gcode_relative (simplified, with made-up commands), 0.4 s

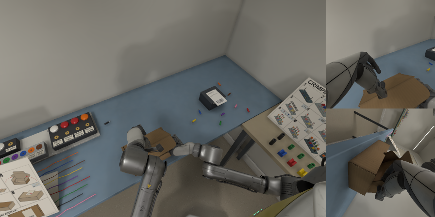R 561 -81 103, 98 -1 -20, 1 100 0, 0, tips 18 42 122, 20 56 121, 7 48 68, -11 47 61. L 558 36 211, 13 -41 -90, -98 9 -18, 15, tips 16 -28 122, 18 -73 123, 7 -47 80, -11 -44 71. Base. Camera 194 191 927, 52 -33 -79, -53 -85 2

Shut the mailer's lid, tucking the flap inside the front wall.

T2 G91 G1 X3.4 Y-20.0 Z-3.9 A-4.5 B4.6 C3.0 S14.9
